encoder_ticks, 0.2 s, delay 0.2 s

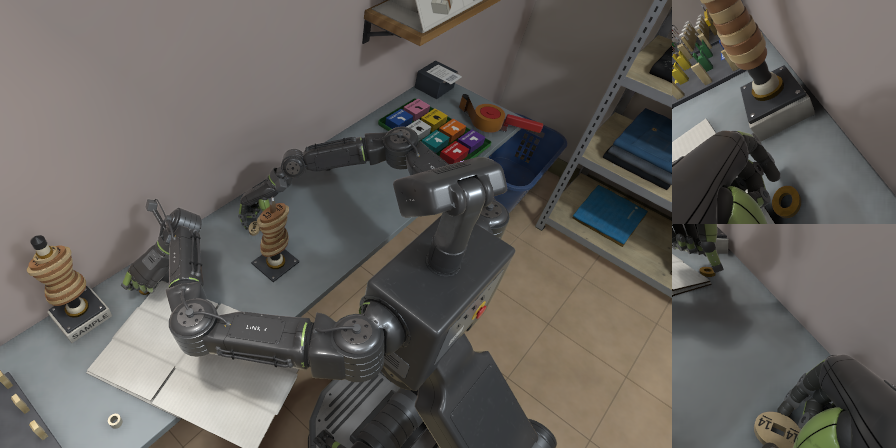R joints 89 20 -104 67 115 -37 4, 582 18 14, -24 29 -93, 79 62 -1, 14, tips 16 26 124, 15 67 125, 7 44 71, -10 40 63, -21 39 57. L joints 81 36 -85 70 45 -97 128, 624 342 26, 25 0 -97, 0 -100 0, 25, tips 16 -19 106, 16 -75 107, 6 -44 75, -10 -40 66, -22 -39 60. Torso joints 293. Base. Camera -205 618 1123, 42 -52 -74, -73 -68 6
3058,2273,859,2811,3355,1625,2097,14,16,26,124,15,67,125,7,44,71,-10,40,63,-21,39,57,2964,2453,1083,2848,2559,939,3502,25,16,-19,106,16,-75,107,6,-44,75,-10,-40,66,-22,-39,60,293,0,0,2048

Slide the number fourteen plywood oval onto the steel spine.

3059,2281,874,2813,3363,1611,2077,0,15,37,122,16,58,122,7,44,66,-10,40,58,-21,39,53,2964,2453,1083,2849,2559,939,3502,25,16,-19,107,17,-76,107,5,-44,75,-10,-41,66,-21,-39,60,293,0,0,2048
